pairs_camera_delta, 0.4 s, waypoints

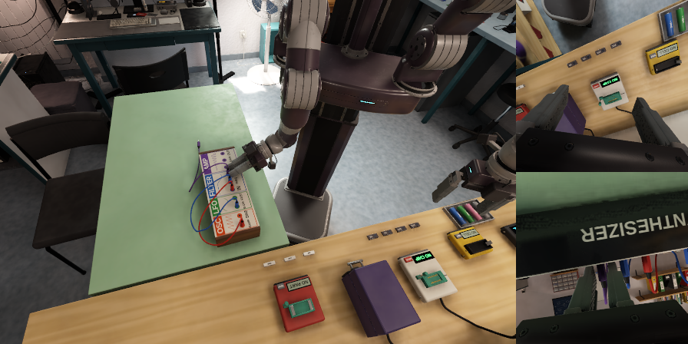R -93 -6 862, -85 52 6, 40 73 -55, 19. L 497 74 599, -4 60 80, 95 27 -16, 94. Base. Camera 765, 4 -61 -79

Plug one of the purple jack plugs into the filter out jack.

R: position x=+3 y=-2 z=+1 rotation rx=+0.2 ry=+0.9 rz=-0.7 | L: position x=-1 y=+0 z=+0 rotation rx=-0.1 ry=+0.0 rz=+0.0 | base forward=+0 left=+0 turn_left=+0.0
